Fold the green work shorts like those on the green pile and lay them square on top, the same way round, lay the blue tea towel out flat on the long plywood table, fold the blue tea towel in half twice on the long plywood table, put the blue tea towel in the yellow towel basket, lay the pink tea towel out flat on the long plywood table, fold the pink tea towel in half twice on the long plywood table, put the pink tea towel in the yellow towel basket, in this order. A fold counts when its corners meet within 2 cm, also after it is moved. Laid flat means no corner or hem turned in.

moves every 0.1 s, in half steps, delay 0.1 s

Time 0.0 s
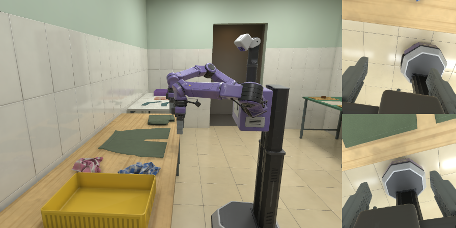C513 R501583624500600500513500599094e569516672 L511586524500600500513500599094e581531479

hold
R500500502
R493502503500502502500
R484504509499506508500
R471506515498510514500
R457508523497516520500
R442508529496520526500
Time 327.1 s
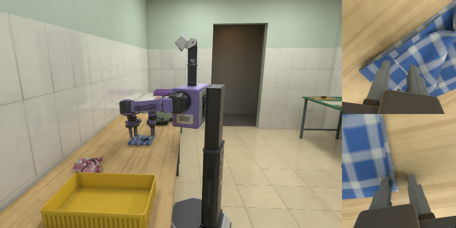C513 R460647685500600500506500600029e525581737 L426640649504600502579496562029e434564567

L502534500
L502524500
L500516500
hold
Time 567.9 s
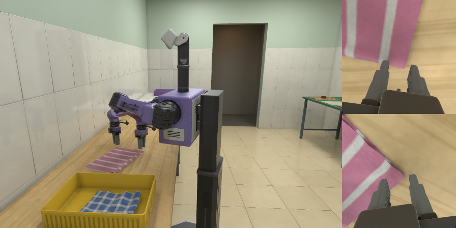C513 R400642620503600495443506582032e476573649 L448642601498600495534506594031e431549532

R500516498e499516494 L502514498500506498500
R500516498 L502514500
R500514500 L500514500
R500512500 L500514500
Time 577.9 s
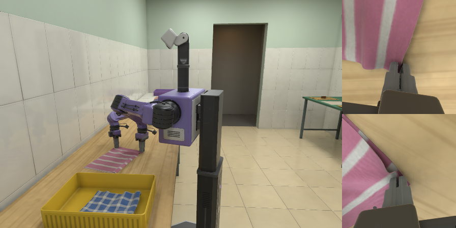C513 R400648618506599491443510581002e476576647 L448648600496599490537510592005e433553534

R497476491 L497478491
R497478491 L497478491500500500495
R497478491 L497478491
R497478491 L497478491
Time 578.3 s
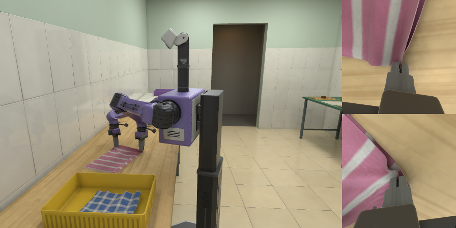C513 R400644617506599491443510581002e475574647 L447645599496599491537510592002e432550533

R497482493 L499482494
R499488496 L499486496
hold
hold
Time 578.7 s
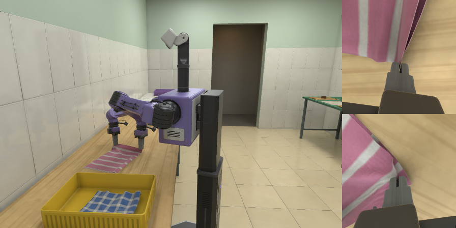C513 R400642616506599491443510581002e475573647 L447642598496599491537510592002e431547531

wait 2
R500502502
R501506504
R504512511
R506518515e507512505
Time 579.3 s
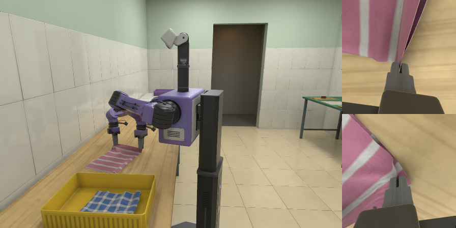C513 R400642616506599491443510581002e475573647 L447642598496599491537510592002e431547531

R507522517e509516506
R507524517
R507520515
R506516513
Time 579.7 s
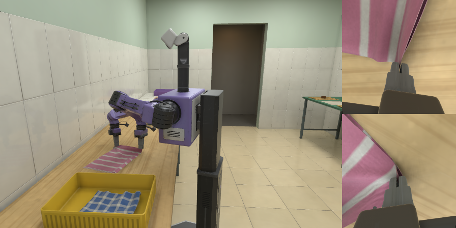C513 R401645619506599491443510581002e476575648 L447642598496599491537510592002e431547531

hold
hold
hold
hold
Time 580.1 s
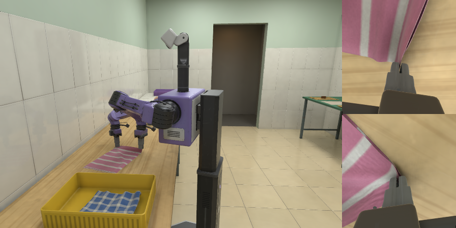C513 R401647620506599491443510581002e477576649 L447642598496599491537510592002e431547531

hold
hold
R500500500500500500511
hold
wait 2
